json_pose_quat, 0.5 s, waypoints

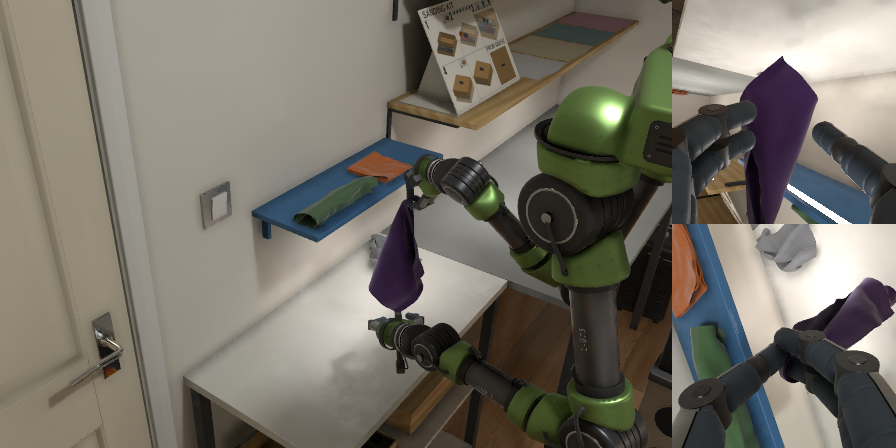R 554 -99 377, 54 -32 -78, -77 19 -61, 0, tips 0 -5 146, 12 2 147, -12 5 148. L 468 64 155, 53 -73 -44, 80 60 -3, 40, tips 0 29 146, 12 -28 147, -12 -28 146. Camera -189 1071 1093, 55 -67 -50, -76 -64 1
{"right": {"position": [0.554, -0.099, 0.377], "rotation": [0.130, -0.559, 0.761, -0.304], "gripper": 0.000, "thumb": [0.000, -0.005, 0.146], "index": [0.012, 0.002, 0.147], "middle": [-0.012, 0.005, 0.148]}, "left": {"position": [0.468, 0.064, 0.155], "rotation": [0.468, 0.373, 0.761, -0.249], "gripper": 0.040, "thumb": [0.000, 0.029, 0.146], "index": [0.012, -0.028, 0.147], "middle": [-0.012, -0.028, 0.146]}}

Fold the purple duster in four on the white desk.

{"right": {"position": [0.554, -0.099, 0.376], "thumb": [0.000, 0.008, 0.140], "index": [0.012, -0.009, 0.143], "middle": [-0.012, -0.006, 0.143]}, "left": {"position": [0.467, 0.062, 0.153], "rotation": [0.469, 0.374, 0.760, -0.251], "index": [0.012, -0.027, 0.146]}}
